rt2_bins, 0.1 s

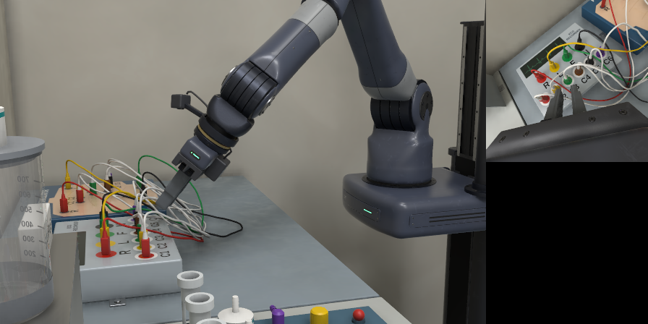R 614 255 988, 56 -26 -79, -42 -91 0, 18. Base. Camera 718 1205 1237, -23 -95 -20, -97 24 -2

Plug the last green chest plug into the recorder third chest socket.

0 113 132 144 128 128 129 123 128 128 128
